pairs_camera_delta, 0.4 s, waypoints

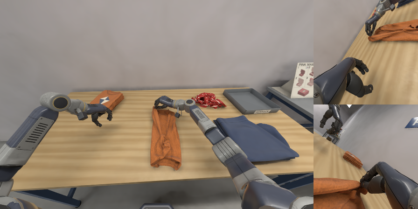R -2 17 762, -60 39 70, -67 -72 -18, 0, tips 15 42 125, 24 49 125, 6 51 127, -10 43 56, -22 42 51. L -288 93 576, 0 76 65, -58 53 -62, 39, tips 15 -20 125, 23 -74 125, 6 -74 125, -10 -40 66, -22 -39 60. Base. Head 0 40. Camera 1387, 0 -76 -65

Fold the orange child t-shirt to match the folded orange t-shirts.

R: position x=+24 y=+10 z=+13 rotation rx=+4.1 ry=-6.1 rz=+5.7 thumb thumb_x=+5 thumb_y=+41 thumb_z=-25 index index_x=-8 index_y=-20 index_z=-10 middle middle_x=-3 middle_y=-22 middle_z=-15 ring ring_x=-1 ring_y=+0 ring_z=-1 little little_x=+0 little_y=+0 little_z=+0 | L: position x=+0 y=+0 z=+0 rotation rx=-0.1 ry=-0.1 rz=+0.0 grip=+1 thumb thumb_x=+0 thumb_y=+0 thumb_z=+0 index index_x=+0 index_y=+0 index_z=+0 middle middle_x=+0 middle_y=+0 middle_z=+0 ring ring_x=+0 ring_y=+0 ring_z=+0 little little_x=+0 little_y=-1 little_z=-1 | base forward=+0 left=+0 turn_left=+0.0 | head pan=+0.0 tilt=+0.4
